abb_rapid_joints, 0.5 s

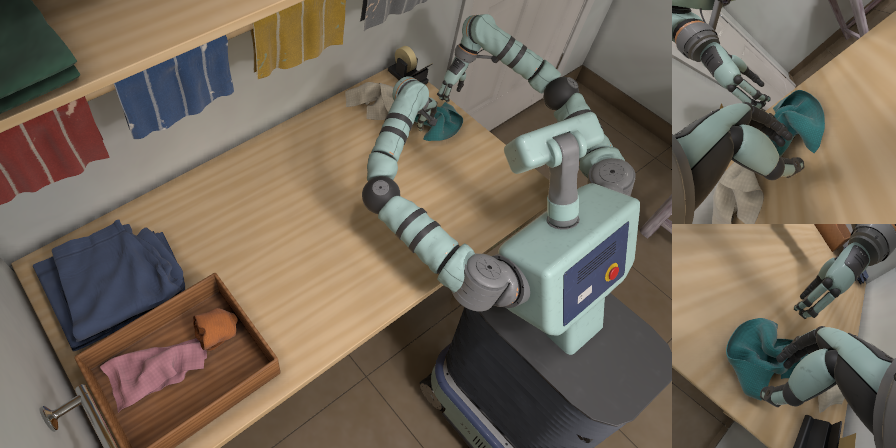R joints 105 54 -48 59 144 -121 -17, 674 -204 888, 2 -18 -98, -2 98 -18, 37, tips 13 14 105, 18 63 105, 4 64 105. L joints 113 36 -60 72 121 -82 10, 636 -58 882, 0 0 -100, -28 96 0, 27, tips 13 -20 104, 17 -59 105, 4 -61 105. Torso joints 64. Base. Camera -104 854 2052, 44 -35 -83, -61 -79 2
T_ROB_R: MoveAbsJ [105.5,53.6,-47.7,58.7,144.0,-121.4,-17.3], vmax, fine, tool0;
T_ROB_R: g_MoveTo 37.2;
T_ROB_R: Set_thumb [12.8,13.6,104.8];
T_ROB_R: Set_index [17.6,63.0,105.3];
T_ROB_R: Set_middle [3.9,63.7,105.0];
T_ROB_L: MoveAbsJ [113.2,36.2,-60.1,71.7,120.7,-81.5,9.9], vmax, fine, tool0;
T_ROB_L: g_MoveTo 27.0;
T_ROB_L: Set_thumb [12.7,-20.4,104.2];
T_ROB_L: Set_index [17.5,-59.5,105.4];
T_ROB_L: Set_middle [3.7,-60.6,105.0];
Set_torso [63.9];
Set_base [0.0,0.0,0.0];

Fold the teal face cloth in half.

T_ROB_R: MoveAbsJ [109.5,51.0,-55.9,63.5,141.0,-129.1,-12.5], vmax, fine, tool0;
T_ROB_R: g_MoveTo 30.4;
T_ROB_R: Set_thumb [13.1,17.0,103.9];
T_ROB_R: Set_index [17.6,61.1,104.9];
T_ROB_R: Set_middle [3.9,61.1,105.0];
T_ROB_L: MoveAbsJ [112.8,31.4,-58.0,64.6,124.2,-84.6,-0.1], vmax, fine, tool0;
T_ROB_L: g_MoveTo 30.2;
T_ROB_L: Set_thumb [12.7,-17.6,104.8];
T_ROB_L: Set_index [17.5,-60.8,105.9];
T_ROB_L: Set_middle [3.7,-60.7,105.3];
